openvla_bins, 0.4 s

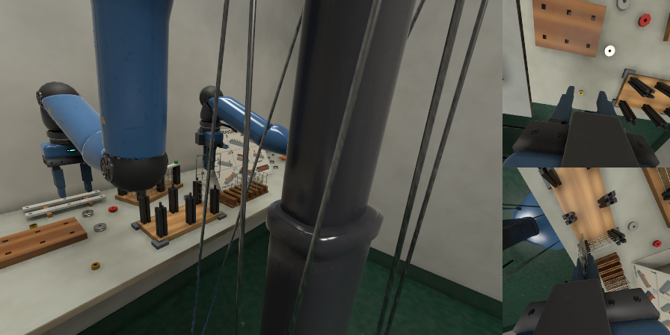R -145 -6 782, -10 94 31, -59 -31 74, 6. L -453 56 587, -7 95 29, 65 -18 74, 45. Base. Camera 439, 7 -95 -30

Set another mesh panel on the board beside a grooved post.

119 137 112 129 94 114 0 128 128 128 128 128 128 121 128 128 128
